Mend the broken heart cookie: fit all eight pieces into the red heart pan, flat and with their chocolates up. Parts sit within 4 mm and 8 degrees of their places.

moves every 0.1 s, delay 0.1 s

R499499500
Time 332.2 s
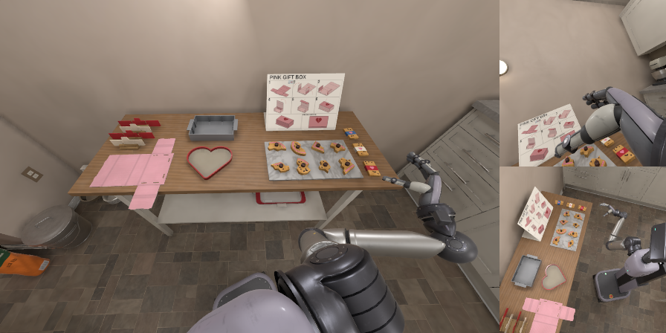C552 R604594324447512584575460553081t513490603i518589604m503590605r489590602e546637284

Rm500499500
Ri498500500m500484499r500491501
Ri496500500m500463488r500464495
Ri496500500m501453468r502447473
Ri497500500m502465463r502457456
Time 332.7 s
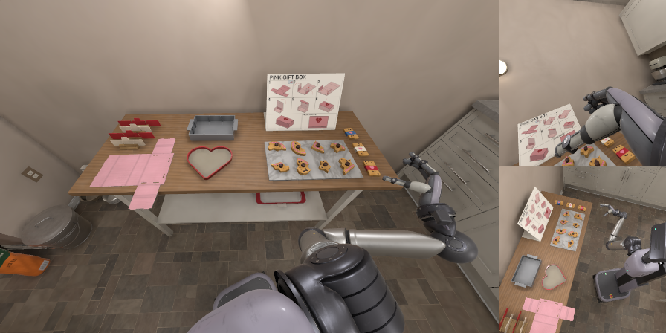C552 R604594324447512584575460553073t513490603i515589604m503561599r489565601e546637284

Rm501485474r502481464
Rm501496489r501496482
Rm500499494r500499494
Rr500500495
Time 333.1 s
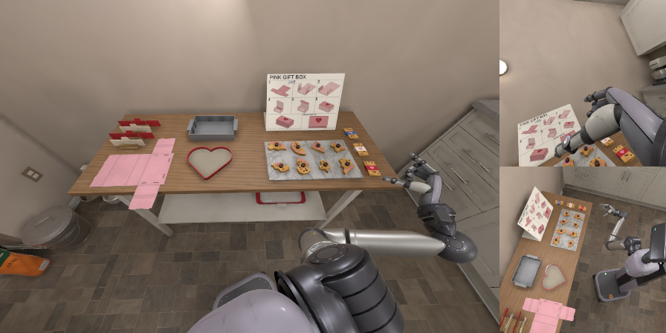C552 R604594324447512584575460553061t513489603i513589604m505537566r492533560e546637284

Rm500500497 B503499495
Rr500501498 B509496484
B518493467
B526489452
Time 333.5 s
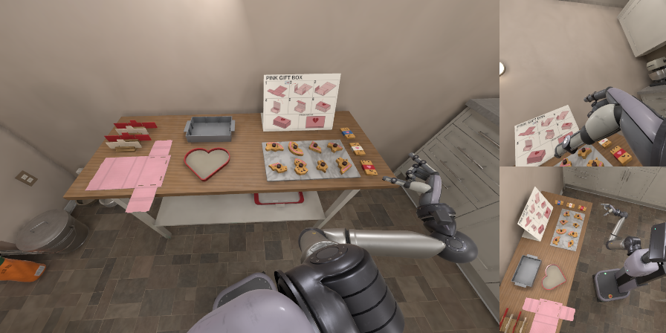C552 R604594324447511584575460553061t513489603i513589604m505536563r491533556e546637285

B532486440
B536483432
B538482428
B538482429
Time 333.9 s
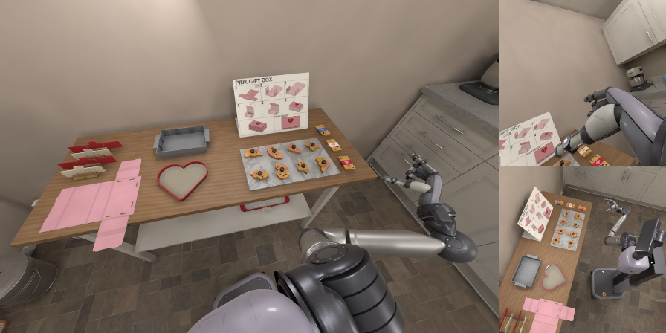C552 R604594324447512584575460553061t513489603i513589604m505536562r491534556e545637283

B535484434
R498499499 B530487443
B523490456
B515494472
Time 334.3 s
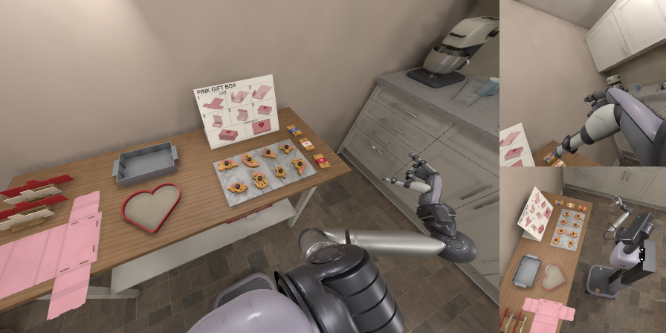C552 R604594324447512584575460553061t513489603i513589604m505536562r491534556e545637283

hold
hold
hold
hold
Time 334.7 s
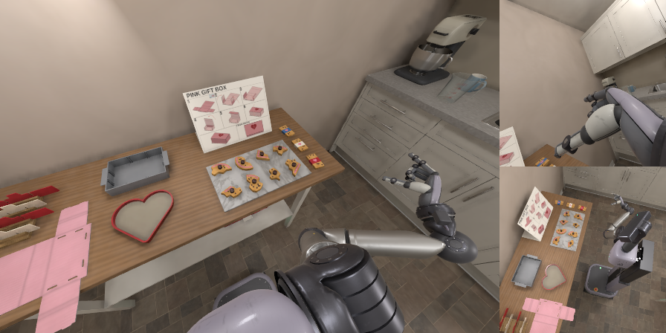C552 R603594324447512584575460553061t513489603i513589604m505536562r491534556e546637284

hold
hold
hold
hold
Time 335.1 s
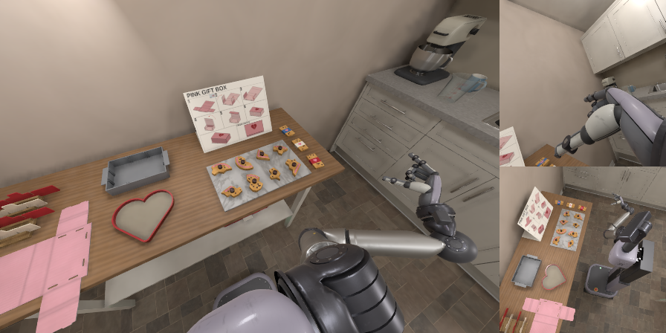C552 R604594324447512584575460553061t513489603i513589604m505536562r491534556e546637284

R499502503505502504500t500505501i500496501
R500505507510504509500t500512501i500489501
R500509513517508516500t500513501i500487501
R500512518523510521500t500512500i500487500
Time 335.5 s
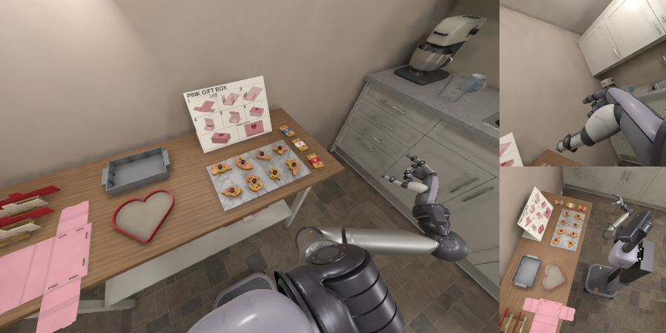C552 R604595325448504586578461549049t513498605i513580605m505536562r491534556e544637286

R499515523529513527500t500512500i500488500
R499517526533514531500t500508500i500493500
R498518528535515534500t500511500i500490500m500500499r500500499
R497519530535515535500t500501500i500497500m501500500r501500500e446452540
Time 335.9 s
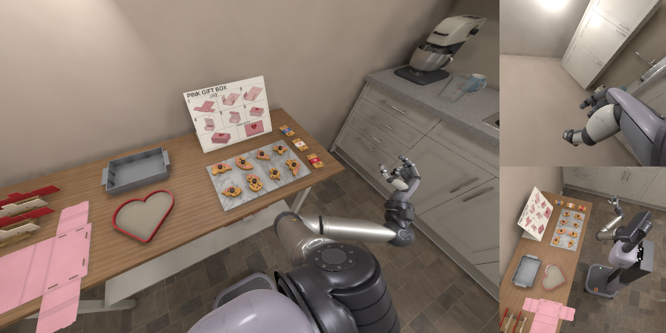C552 R605598332465463586593474527029t513510605i513568605m505536562r491534555e528632295

R495518531535514536500t500502500i500498500m500500501r500500501e453446538
R494518531534513537500t500507499i500491499m500500499r500500499e461442535
R493516531534513538500t501520496i502480495m500500497r500500498
R493515531534512539500t499500500i500502500m500501500r499500500
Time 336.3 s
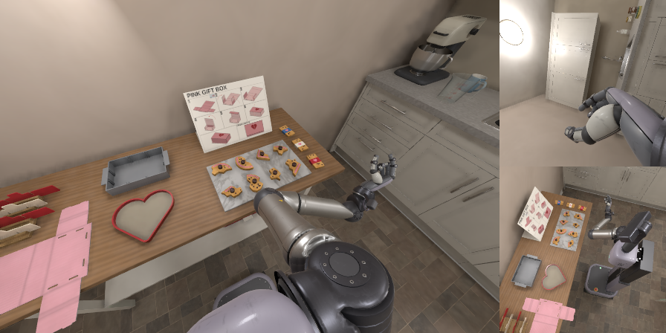C552 R605603341500426567600506508018t513517604i513559605m505536562r492534555e512616307

R492514532534512539500t500494501m500500501r500500501
R492513532533512539500
R491512532533511539500
R490511531532511540500t500498500
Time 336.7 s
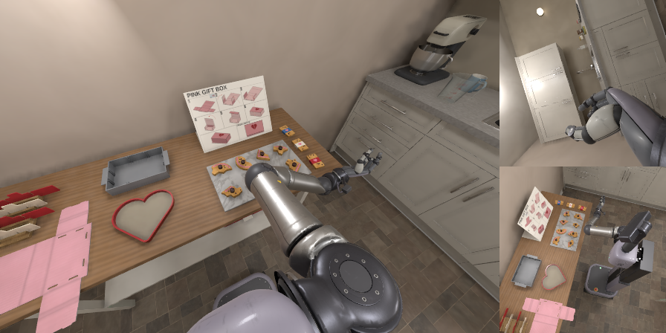C552 R605607350541415534589545504022t513516605i513563605m505537562r492534555e506597316

R489510531532511540500
R489508530532511541500
R489507530531511541500
R488507529531510541500
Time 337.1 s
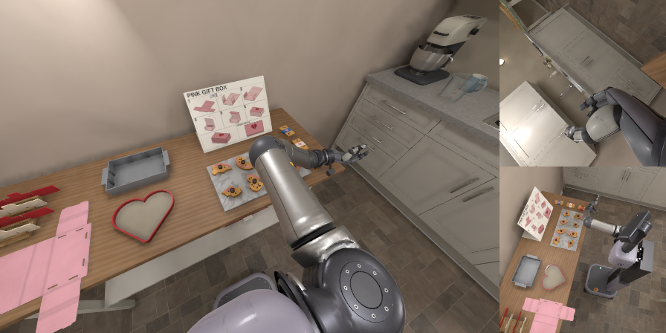C552 R603612358577436499563576517023t513515604i513564605m505537562r492534555e509577320

R488507529531510542500e538443501
R487506528530510542500e544447498
R487505527530511542500
R486505526529512542500
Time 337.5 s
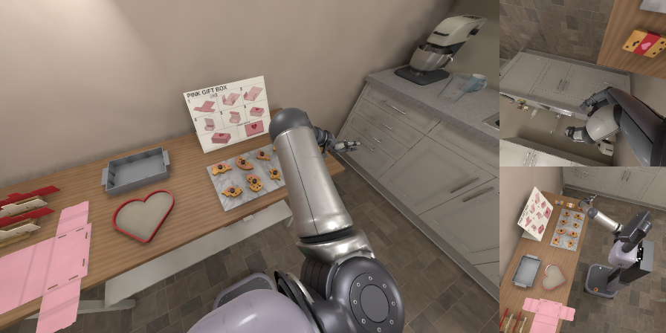C552 R600616366594474477533587536023t513515604i513564605m505537562r492534555e519559321

R485506525529512543500
R484506525528512543500
R484506524528513543500
R483506523527514543500
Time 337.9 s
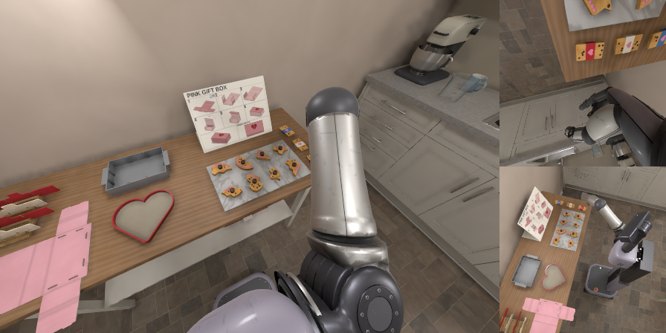C552 R595620375587534465496577564024t513514604i513564605m505537562r492534555e535547318

R482507523526515543500
R480508522525516543500
R478509521525518543500
R476510520524520543500
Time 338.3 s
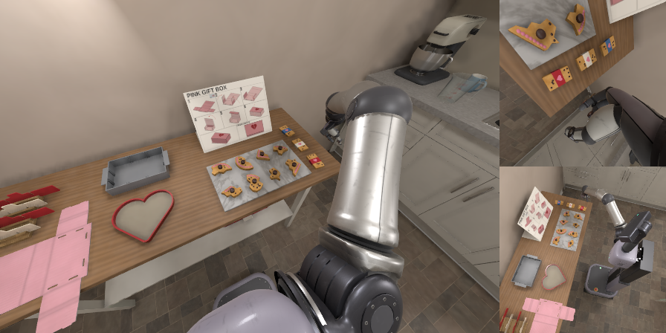C552 R588624383554578469479549585024t513514604i513564605m505537562r492534555e552544314

R473511519523521543500
R470512518522523542500
R467512516521526541500
R463514515520528540500
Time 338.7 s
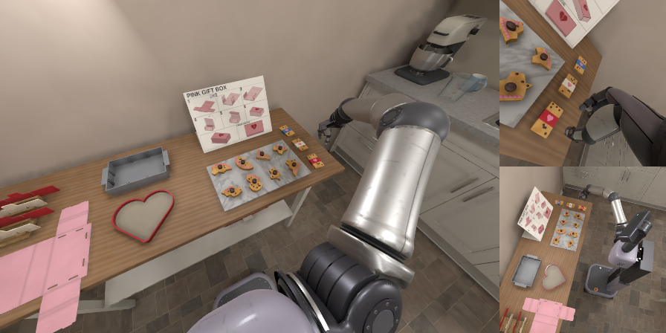C552 R578629390506599485485516598024t513514604i513564605m505537562r492534555e567548309

R458515514519531539500
R454515513518533537500
R448515512516537534500
R443516510514539531500
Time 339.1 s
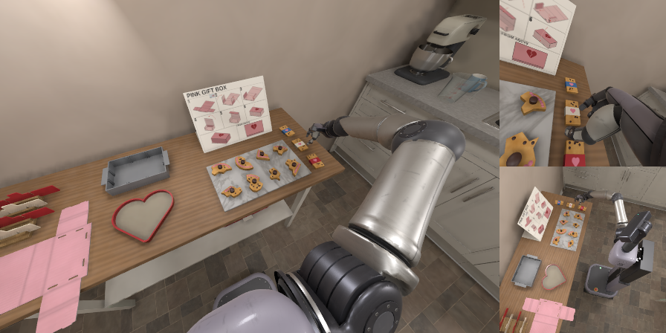C552 R565633395468595507512497599024t513514604i513564605m505537562r492534555e575554305

R436515509512543528500
R432515507510544524500
R435513504507541518500
R442512501504535512500
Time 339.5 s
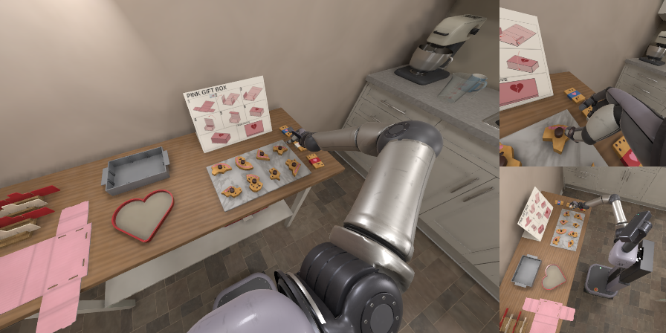C552 R543637400450576542560495580024t513514604i513564605m505537562r492534555e572557309

R456509499502526507500
R470505498500518504500
R483502498
hold
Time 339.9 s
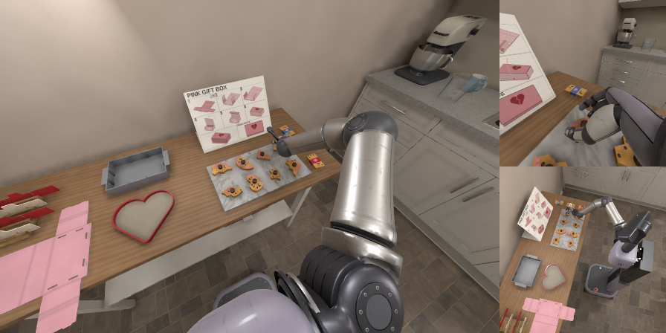C552 R531640401458571557580500560024t513514604i513564605m505537562r492534555e558558317

R497499499
hold
hold
hold
R499499499
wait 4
R499498498
hold
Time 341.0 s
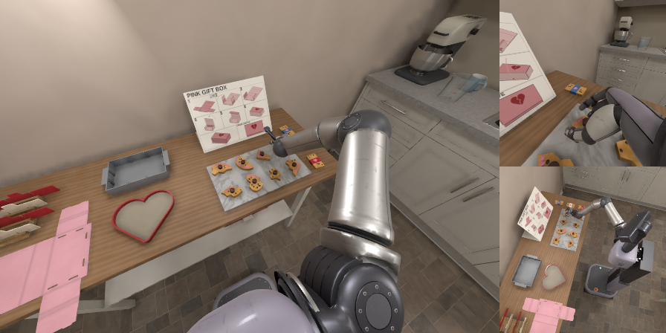C552 R529640401459571558582501557024t513514604i513564605m505537562r492534555e556558318

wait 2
R490502495
R479507491
R467517485500501499500
R461526483
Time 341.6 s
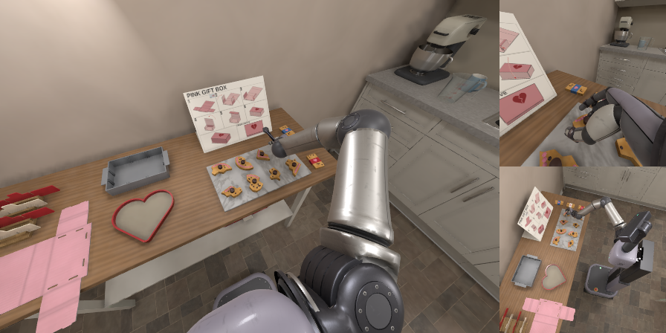C552 R526641400459571558582501557024t513514604i513564605m505537562r492534555e554558318

R466533485
R476535489501500500500t500504500i500496500
R487530493t500505500
R495523496t500503500i500498500
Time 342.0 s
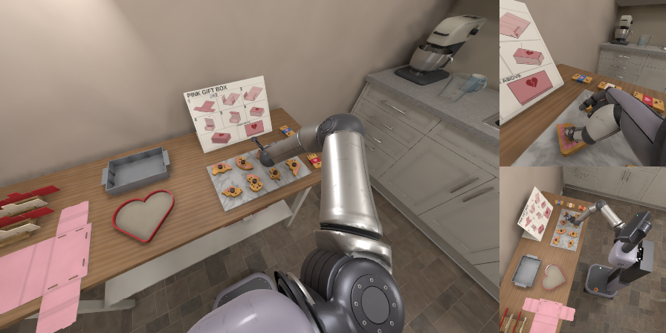C552 R516650395460571558582500557023t513515605i513563605m505537562r492534555e546563322

R498515498t500503500i500497500
R499510499500500500500t500506499i500494499m500500498r500500498
Rt500504500i500496500m500500501r500500501
R499503499t500504500i500496500m500500501r500500501
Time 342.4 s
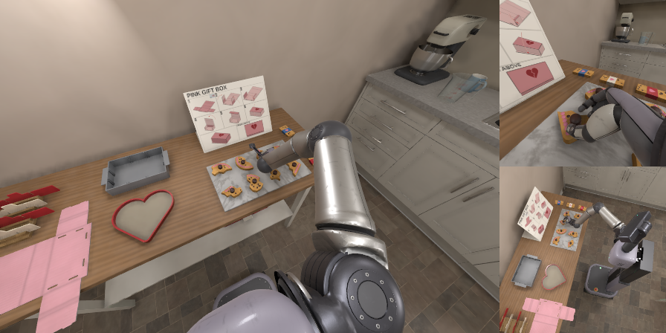C552 R515657395460571558582500557015t513520604i513559605m505536562r492534555e544568323

Rt500503500r500500501
Rt500503500i500496500
Rt500504500i500496500
Rt500501500i500499500
Rt500505499i501495499m500500499r500500498
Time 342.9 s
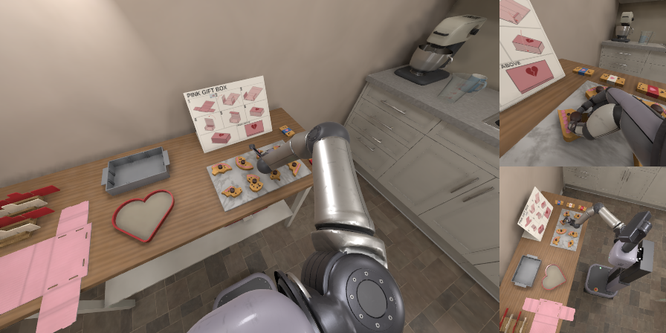C552 R515658395460571558582500557009t513524605i513555606m505536562r492534556e543569323

R500499499t500506498i501494498m500500497
R500497499t500507498i501492498r500500497
R500494499t499505499i500495499m500500497
R500487499i500496499m500500497r500500498
R499481499t500504499r500501498
R499476499
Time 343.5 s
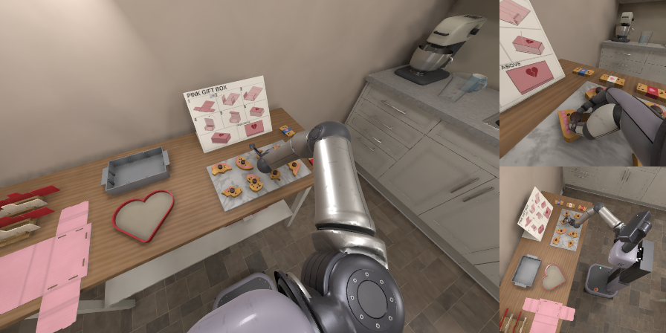C552 R515656395460571558582500557008t512525604i513554605m506537558r492534552e544568323

R500475499
R500479499
R499484499
R499490499
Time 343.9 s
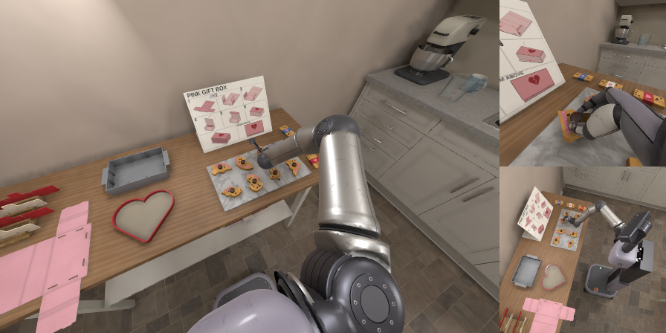C552 R515649395460571558582500557008t512525604i513554605m506537557r492535551e546563322

hold
hold
hold
hold
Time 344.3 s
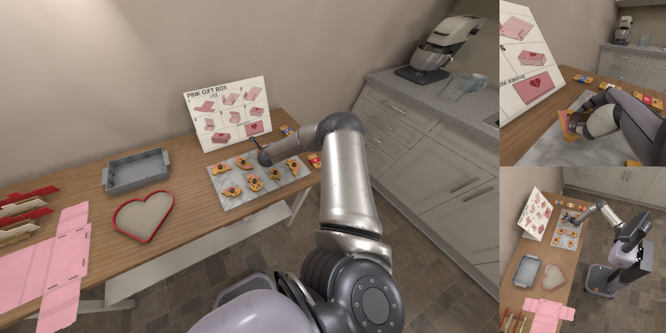C552 R515647395460571558582500557008t512525604i513554605m506537557r492535551e546561321

R492498493500498500500
R484496486500495500500
R471495476500490500500
R462494468500487500500
R453494460500483500500
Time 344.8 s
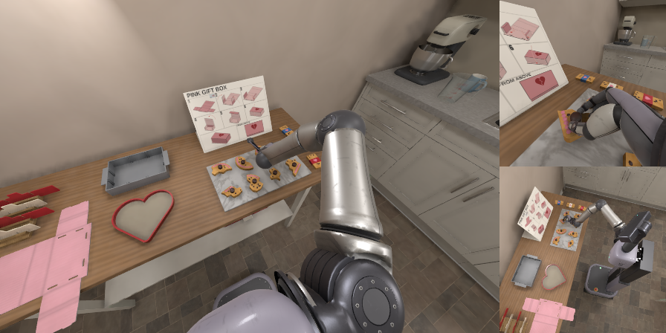C552 R511647392458571556580500560008t512525604i513554605m506537557r492535551e546560321

R446493455500481500500
R443494452500480501500
R441495451500480501500
R441495450501479501500
